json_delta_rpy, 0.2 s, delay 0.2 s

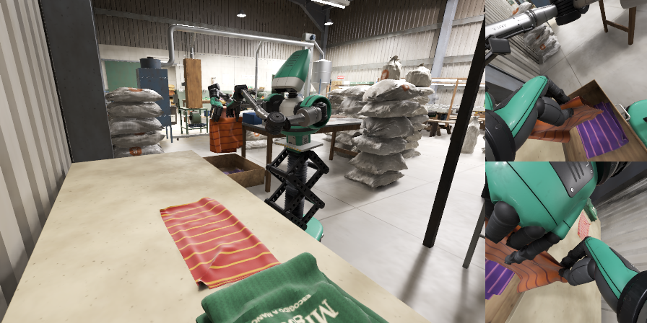R 515 -172 1083, 25 3 -97, 0 100 3, 0, tips 15 35 124, 21 48 125, 5 49 126, -13 47 122, -28 49 109. L 372 -180 1078, -5 -2 -100, 0 100 -2, 0, tips 15 -32 124, 21 -46 124, 5 -47 125, -12 -47 122, -28 -86 110. Base. Camera 1101 1221 1268, -47 -84 -29, -87 48 1

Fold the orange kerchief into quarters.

{}
